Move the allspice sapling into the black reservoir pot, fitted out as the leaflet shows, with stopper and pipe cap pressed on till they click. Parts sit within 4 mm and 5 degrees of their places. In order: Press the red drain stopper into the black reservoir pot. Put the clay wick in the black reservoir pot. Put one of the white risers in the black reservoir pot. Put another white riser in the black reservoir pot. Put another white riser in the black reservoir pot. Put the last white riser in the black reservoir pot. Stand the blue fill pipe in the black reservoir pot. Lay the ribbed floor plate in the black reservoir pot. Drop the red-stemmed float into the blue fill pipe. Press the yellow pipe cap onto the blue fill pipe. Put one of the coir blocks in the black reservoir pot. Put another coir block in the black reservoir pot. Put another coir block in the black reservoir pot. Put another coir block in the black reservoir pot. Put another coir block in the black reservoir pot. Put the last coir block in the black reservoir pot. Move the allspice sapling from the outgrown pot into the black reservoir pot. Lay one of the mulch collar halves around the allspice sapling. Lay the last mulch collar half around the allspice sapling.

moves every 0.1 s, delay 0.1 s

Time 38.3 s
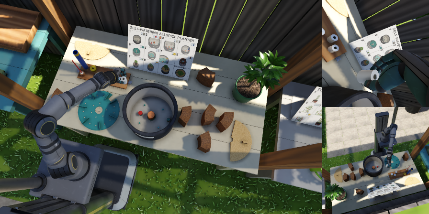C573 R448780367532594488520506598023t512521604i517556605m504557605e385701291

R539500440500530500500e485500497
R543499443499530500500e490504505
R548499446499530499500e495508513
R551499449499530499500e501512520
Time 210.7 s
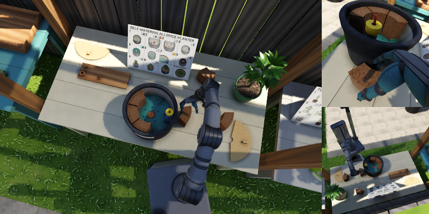C573 R536806336508587451407524527073t513497605i520582605m505582605e547723287

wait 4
R500499500
hold
R499499499
hold
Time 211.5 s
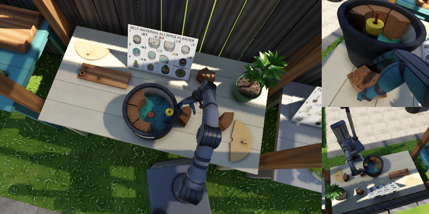C573 R535807336508587451407524527073t513497605i520582605m505582605e547723288

hold
hold
R501509500
R501519500
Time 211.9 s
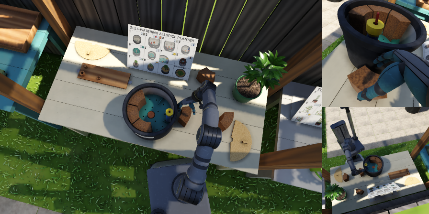C573 R534808336508587451407524527073t513497605i520582605m505582605e547723288

R501528500
R501530500
R500527500
R500522500t500503500i500497500m500497500
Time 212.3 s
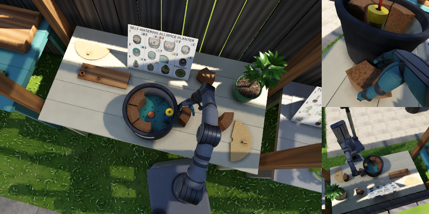C573 R535817336508586450407524527073t513497605i520582605m505582605e547728290

R500515500t500505500i500495500m500494500
R500508500500500500500i500495500
Rt500504500i500495500m500495500
Rt500504500i500495500m500495500
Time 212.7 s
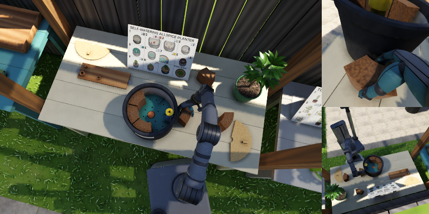C573 R535821336508586450407524527062t513502605i520576605m505576605e548730291

Rt500504500i500495500m500495500
Rt500504500i500495500m500498500
Rt500499500i500499500m500501500
Rt500512500i500495500m500494500
Rt501526497i499488499m500487498
Rt502536493i499483498m499482497
Ri499483498
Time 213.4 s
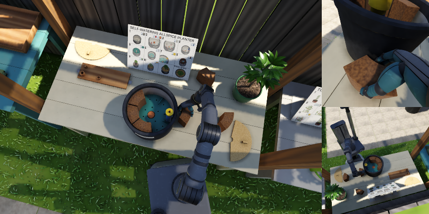C573 R535821336508586450407524527053t512507605i520572605m506573605e548730291

Rt503534492i499481497m499481496
hold
Rm500480496
hold
hold
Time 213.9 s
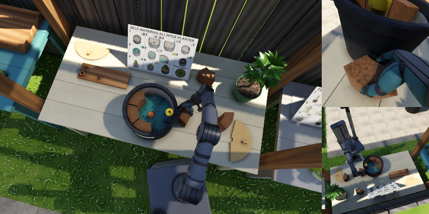C573 R535821336508587450407524527053t512507604i521571605m506573605e548730291

hold
R500485500
R500468500
R500448500
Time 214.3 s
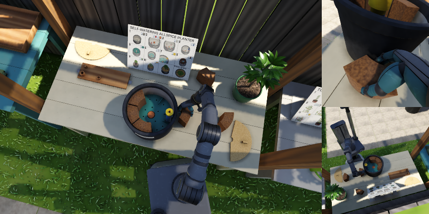C573 R535819336508586450407524527052t512507604i521571605m506573605e548728290

R500436500t504534492i498481498
R500430500500501500500
R500428500499503500500
R499429497499507500500
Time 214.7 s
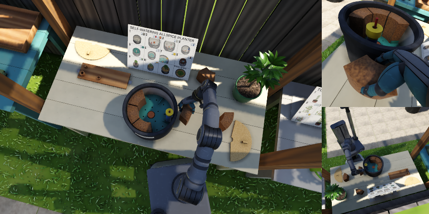C573 R535799336508587451407524527052t513507604i520571605m506573605e546718284

R498429493499510499500
R494432486499513499500
R490434478499514499500
R485440469499515499500
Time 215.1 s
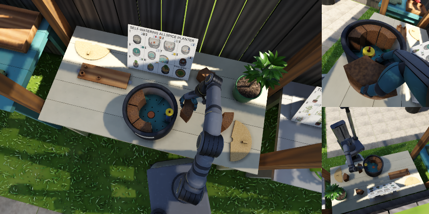C573 R533776333503586450411525538052t513507604i520571605m506573605e543707273

R480444463499516500500
R475447461499516500500
R470449463499516500500
R464449471499515499500
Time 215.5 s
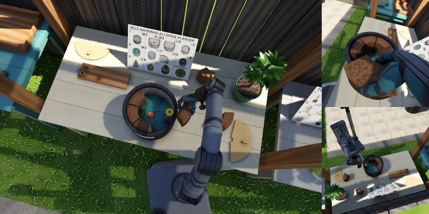C573 R526757321495586450419526553052t513507604i520571605m506573605e537696255

R459449480499515499500
R454450492499515499500
R451454501499516500500
R449472509499516500500
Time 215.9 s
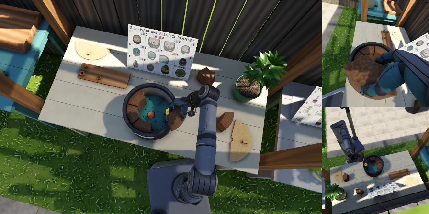C573 R513740315487586451430527566052t513507604i520571605m506573605e532693244

R451494512499516500500
R463524510499514500500
R479547506499512500500
R492563502500508500500
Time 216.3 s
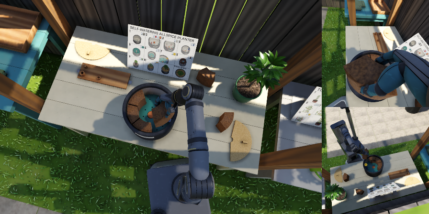C573 R497740318479586453443529577052t513507604i520571606m506573605e531693243

R499567501
R501559500
R501545500500501500500
R501527500
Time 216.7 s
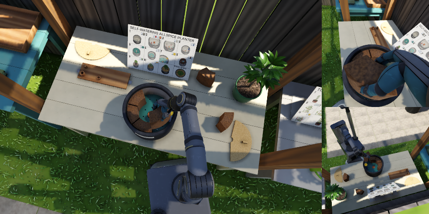C573 R496760318477586454447529580052t513507604i520571606m506573605e531693245

hold
hold
hold
hold
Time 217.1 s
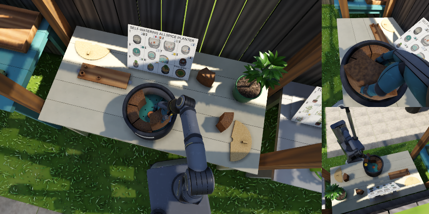C573 R496765318476586454447529580052t513507604i520571606m506573605e531693246

hold
hold
R501500501
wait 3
R501509502500498500500
R500519503500497500500
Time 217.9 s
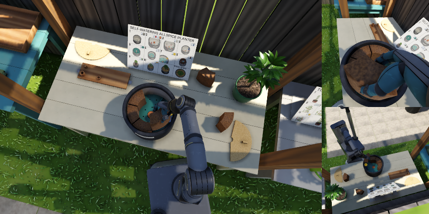C573 R496766318477586454447529580052t513507604i520571606m506573605e531693247

R500533503
R500542502
R501548500
R502550499
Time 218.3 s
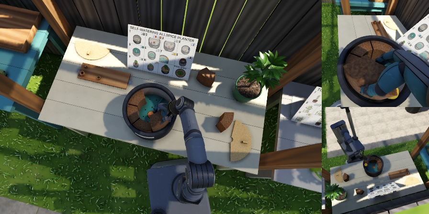C573 R496779319478585453445529579052t513507604i520571606m506573605e532695253

R502548499
R501544499
R501537500
R501530499
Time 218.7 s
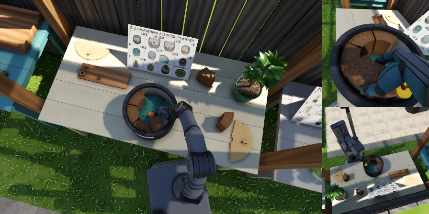C573 R496794318478585453445529579052t513507604i520571606m506573605e534698261

R501519500
R501509500
hold
hold
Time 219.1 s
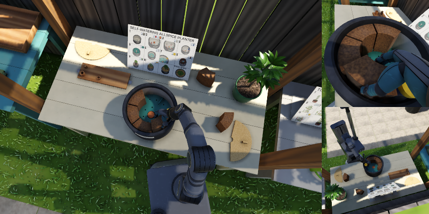C573 R496799318478586453445529579052t513507604i520571606m506573605e534700264

hold
R501500500
R500502500
R500505500
R500506500
R501506500
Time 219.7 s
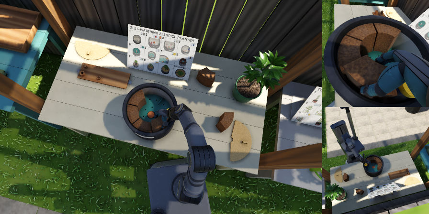C573 R496800318478586453445529579052t513507604i520571606m506573605e534700265

R501506500
R501506501
R500506501
R500506501
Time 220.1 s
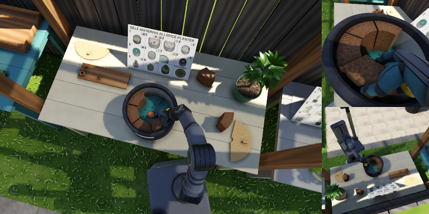C573 R496802318478586453445529579052t513507604i520571606m506573605e535701267

R500506500
R501506500
R501506500
R501506500
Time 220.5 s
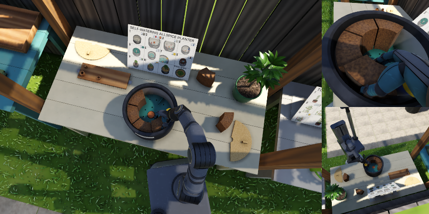C573 R496805318478586453445529579052t513507604i520571606m506573605e535702268

R500506500
R501499500
hold
hold
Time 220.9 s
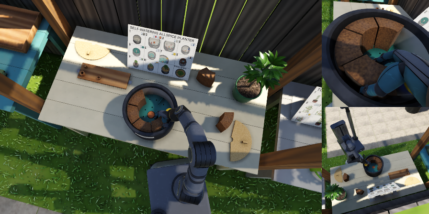C573 R496805318478586454445528579052t514506604i521571606m506572605e535702268

R500499500
hold
hold
Rt503532494i498483498m499484496
Rt501515499i499493500m499492499
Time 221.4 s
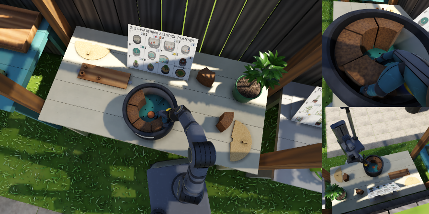C573 R496805318478586453445529579052t514507604i520571606m506572605e535702268

Rt500499500i501500500m501500500
Ri500501500m501501500
Rt500499500i500502500m501502500
Rt500499500i500502500m500502500
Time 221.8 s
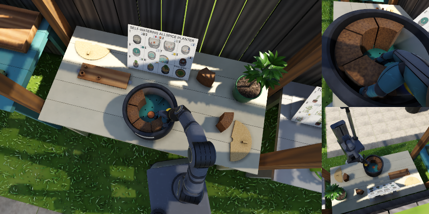C573 R496805318478586453445529579057t514504604i520573606m506574605e535702268

Rt500497500i500504500m500504500
Rt500495500i500504500m499504500
Rt499496500m499502500
R501489500t499490500i500507500m499506500
